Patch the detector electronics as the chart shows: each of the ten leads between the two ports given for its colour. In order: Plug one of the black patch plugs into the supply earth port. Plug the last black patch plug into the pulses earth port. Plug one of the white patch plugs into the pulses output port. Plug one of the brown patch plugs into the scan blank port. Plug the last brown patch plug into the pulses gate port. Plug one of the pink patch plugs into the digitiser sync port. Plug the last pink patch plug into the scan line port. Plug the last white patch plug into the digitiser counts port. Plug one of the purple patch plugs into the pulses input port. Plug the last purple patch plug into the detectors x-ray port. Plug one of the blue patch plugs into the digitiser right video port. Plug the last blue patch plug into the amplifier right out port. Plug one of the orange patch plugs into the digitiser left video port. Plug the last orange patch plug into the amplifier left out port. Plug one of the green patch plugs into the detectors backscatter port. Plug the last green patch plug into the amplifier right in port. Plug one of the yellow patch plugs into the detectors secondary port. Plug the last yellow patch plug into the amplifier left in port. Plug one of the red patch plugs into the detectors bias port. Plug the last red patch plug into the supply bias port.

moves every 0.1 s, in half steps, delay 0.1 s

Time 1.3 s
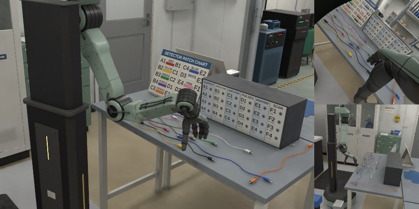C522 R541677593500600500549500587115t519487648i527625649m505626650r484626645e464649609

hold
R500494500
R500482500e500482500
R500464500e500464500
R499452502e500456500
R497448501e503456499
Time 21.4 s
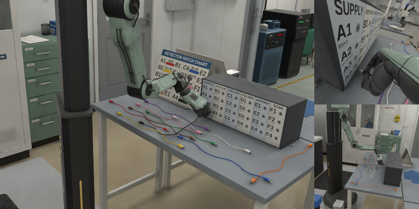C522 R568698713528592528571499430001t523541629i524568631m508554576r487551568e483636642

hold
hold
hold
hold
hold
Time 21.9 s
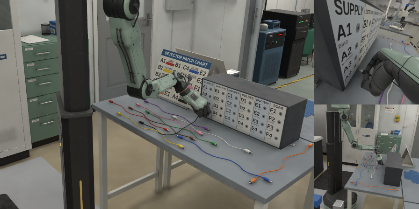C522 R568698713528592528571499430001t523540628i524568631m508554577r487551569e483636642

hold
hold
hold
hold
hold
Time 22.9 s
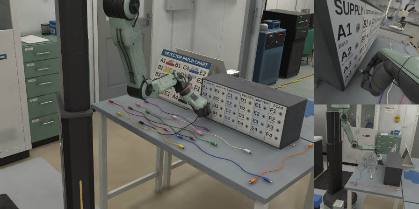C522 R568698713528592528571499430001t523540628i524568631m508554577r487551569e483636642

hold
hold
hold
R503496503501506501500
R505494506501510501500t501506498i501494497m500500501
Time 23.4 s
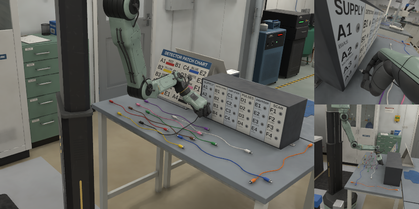C522 R568698713528592528571500430001t523540628i524568631m508554577r487551569e483636642

R507492507500512500500t502508497i502493496
R507494505500512500500m500500499r500500499
R508496506500508500500i502492496
R507500505
R505500506
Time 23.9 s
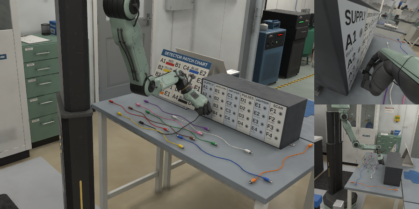C522 R571697714531592526564500423000t523541628i526568631m508554576r487551568e486634647

R505500506
R507498505
R505500503
R504500502
R506498500
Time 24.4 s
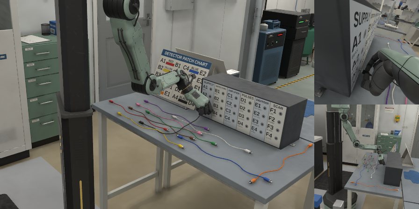C522 R572697716531592526564500423000t523541628i526568631m508554576r487551568e488633649

R507498502t502508497i501491495
R507500505t503510496i501490494
R507500505t503511495i501488493
R507498505t504513494i502487492
R508498506t504514494i503486492
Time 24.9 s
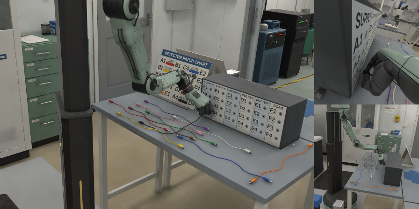C522 R573697716531592526564500423000t522542628i525567631m508554576r487551568e488633650

R508498509t504516493i502485491
R509496513i499483489
R509496516t505516492i496483488
R508498515i499484489
R509498513t508516492i503485491
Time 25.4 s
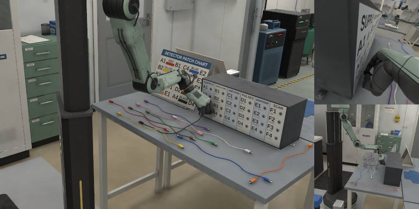C522 R574697716531592526564500423000t519542628i525567631m508554576r487551568e489632651

R512498513
R513498515
hold
R509500510
hold
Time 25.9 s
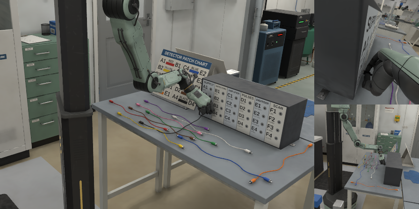C522 R575697717531592526564500423000t520542628i524567631m508554576r487551568e490631652

hold
R504500504t504508497i501492496
R500498500500498500500t500501500i500499500
R496488498500488500500t500499500i500501500
R490476495500476503500
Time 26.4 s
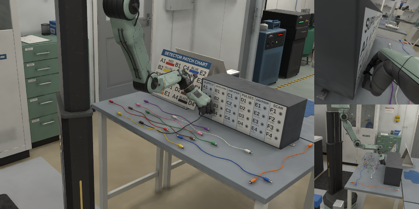C522 R575696717531591527566500425001t520541628i524568632m508554576r487551568e489632651

R479474489500462503500t500499499i500500499
R470478481501452501500t500498500i500500499
R462482475501446501500t501494500i499507499m500499506r500498505
R455486473501442501500t502491501i499510500m500498509r500497508
R448490471501440504500t502490500i499512500m500498509r500497508
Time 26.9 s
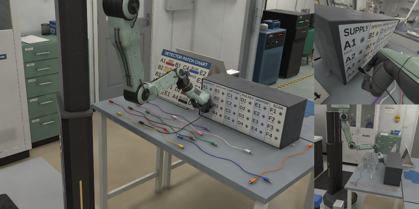C522 R566690713515592536591502458006t521538628i524572630m508553579r487550570e480639634

R442494471501440504500t501493501i499508500m500500507r500499507
R439494471501442504500t500497501
R435496469501444504500m500501503
R431496470500444506500t500501500r500500501
R429498472498444504500
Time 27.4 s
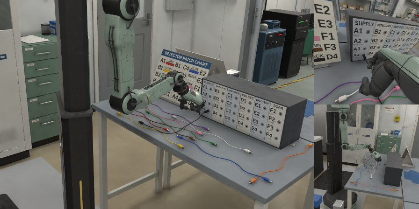C522 R548688705490592537599506513019t522530629i523583630m508552589r487548579e467643614

R425500473498444504500
R421500474498442504500
R414502475497438505500
R408504475497436505500
R403506479497434505500
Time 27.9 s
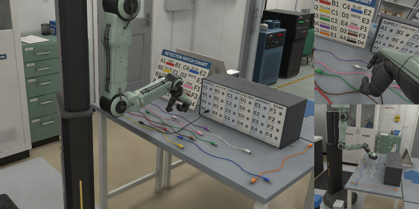C522 R525688697470593523577509564018t522530629i523583630m508553589r487548579e458643606

R400508484496434504500
R401512494497434505500
R404518500498436507500
R419526502501452507500
R440530502502470509500
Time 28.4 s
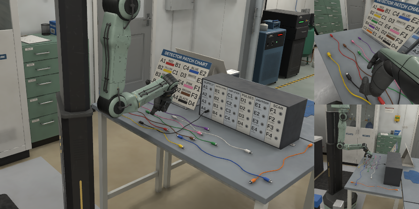C522 R499691694462592500527511596018t522530629i523583630m508553589r487548579e456642603

R467524500502486509500
R489510499501496504500
hold
hold
R489510502t500501500i500499500
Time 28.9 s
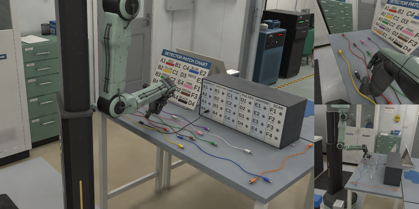C522 R492695694459591497517511598018t522530629i523583630m508553589r487548579e456642602

R474520504
R463528504t501503499i501497499m500500499r500500499
R460532503501502501500t500501500i500499500m500500501r500500501
R471536504i500499500
R484538503t500503499i500497499m500500499r500501499
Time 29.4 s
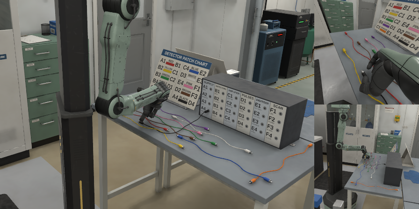C522 R484701695458591497518511598015t522532629i523581630m508553589r487548579e455642599

R493530501t500499500i500500501m499500500r500501500
R497520500t500502499i500497499m500500499r500500499
Rt500500501i500500501m500500501r500500501
hold
R501502499i500500501
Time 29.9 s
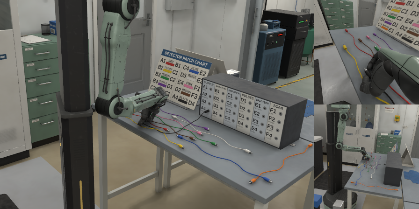C522 R483707695458591498518510598012t522534628i523578630m508552589r487549579e455642598

Rt500504500i500496501
Rt500505500
Ri500496501
Ri501495501
Ri500498500
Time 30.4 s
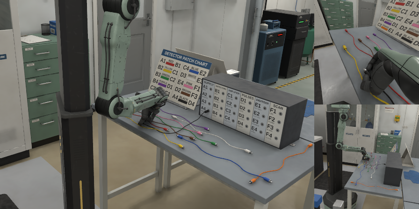C522 R483707695458591498518510598006t522538629i524575631m508552590r487549580e454642598

Rt500499499i500498499m500500499r500500499
Rt500502497i500497497m500500496r500500496
Rt501505496i501495497
Rm500500496r500500496
Rt500504500i500497500m500500496r500500497
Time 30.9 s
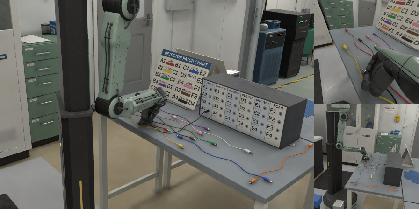C522 R483707695458591498518511598002t523540626i525570628m508553586r487549576e454642598

Rt500500501i500499501m500500496r500500497
Rt500500502m500500496r500500497
Rt500501500m500500498
Rt500501500m500500501r500500501
Rt500500499i500501500m500500502
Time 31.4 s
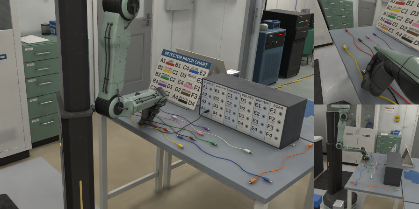C522 R483707695458591498518511598002t522540628i524570630m508553581r487549572e454642598

Rm500500502
Rt500499499i500502499
Rt500498500
Rt500496500i499503500
Rt500496500i499504500
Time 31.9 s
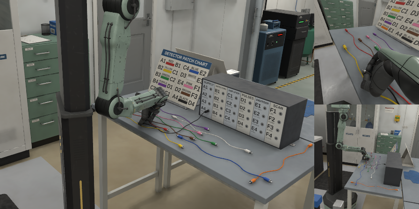C522 R483707695458591498518511598004t522539627i524572629m508553583r487549574e454642598

Rt500497500m500500501r500500501
Rt500500501i500503500
Ri500502501
R500496500t500501500
R500494500
R504496499t500499500i499501500m500500502r500500502
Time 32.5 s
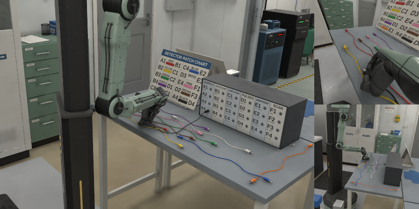C522 R483707695458591498518510598008t522537627i524576629m508553584r487549575e454642598

R509498498t500498501i499501500m500500504r500500503
R507504499m500500504r500500504
R503508500i500501501m500500503
Rt500499501m500500502
hold
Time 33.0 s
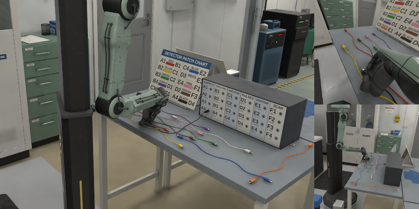C522 R484707695458591498518510598010t522535628i524577629m508552588r487549579e455642599

Rt500501501i500500501m500500501r500499501
Rt500505500i500496501
Rr500500501
Ri500496501
Rt500502500i501495500
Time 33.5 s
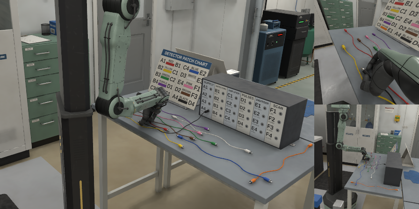C522 R485707695458591498518510598006t522538629i524574630m508552589r487548580e455642599

Rt500497500
Rt500499499i500498499r500500499
Rt500503498i500497498m500500497r500500496
Rt501506497i501496497m500500496
Rr500500496
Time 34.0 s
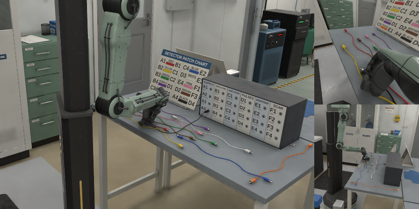C522 R484707695458591498518510598004t522538628i524570630m508552589r487549579e455642599

Rt500503500i500497500m500500496r500500497
Rt500501500i500498500m500500496r500500497
Rm500500496r500500497
R501498501t500503500i500497499m500500496r500501497
R502482509m500500496r500501497
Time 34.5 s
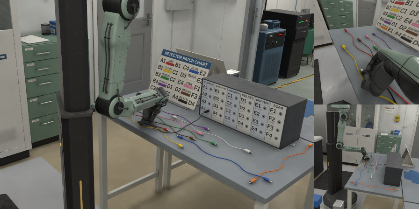C522 R484707695458591498518511598002t522540628i525569630m508552582r487549573e455642599

R507460517500504500500m500501497
R520434528499510501500t501504499i501496499r500501498
R533414537499516501500
R552406534497524500500t501505498i501495498m500500499r500501498
R568408522496532501500t501506498i501495497
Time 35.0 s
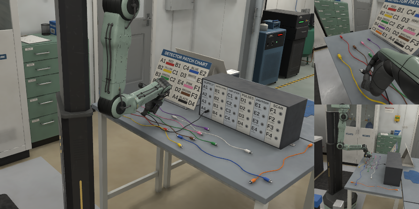C522 R489693701457590501525511596001t522541628i525568631m508553578r487550569e457642602

R580416509496540501500i501494497m500501498r500501499
R588426497496542501500t502507497
R596436487496544501500t502508497i501493496r500501499
R600446478496546501500
R604458469496546504500i501492496
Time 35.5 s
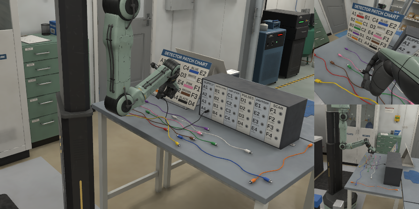C522 R511671703459590514559515580001t522541628i525568630m508554576r487552568e463643610

R605464465496548504500
R606472459494548502500
R605478455494548502500
R605486452497548503500
R606492451497548503500
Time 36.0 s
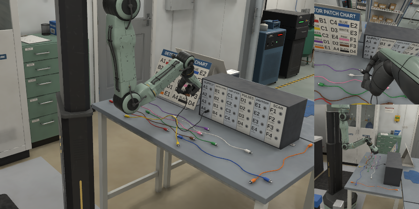C522 R541661694465589528587520545000t522541628i525567631m508554576r487552567e472643616

R605500449497548503500
R605506449497548503500
R605514449497548503500
R604522448497550503500
R599530449498550504500
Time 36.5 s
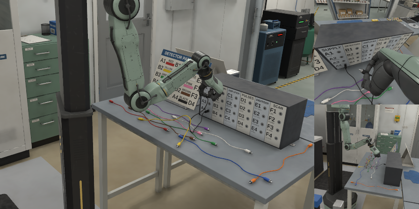C522 R570661681477588541597525502000t522542628i525567631m508554576r487552567e483641620

R596538452498548504500
R595552456497548503500
R590564460499548501500
R580578469500546503500
R571590477500542503500
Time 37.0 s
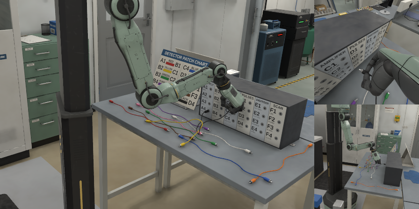C522 R598673669493588548586529458000t522542628i525567631m508554576r487552567e495638622

R556592491500534500500
R540584499499524499500
R522564504499514499500
R511540506499508499500
R504520504
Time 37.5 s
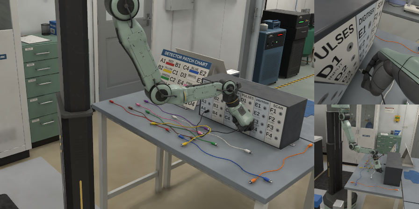C522 R612695666504587549571532437000t522542628i525567631m508554576r487552567e504634626

R503506503
Rt501505498i501494496
Rt501503499i501496498
Rm500499501r500499501
hold
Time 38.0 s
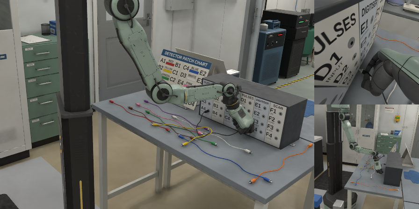C522 R613697667505587548570531436001t522541628i525568631m508554576r487552567e505634627

hold
hold
hold
hold
hold
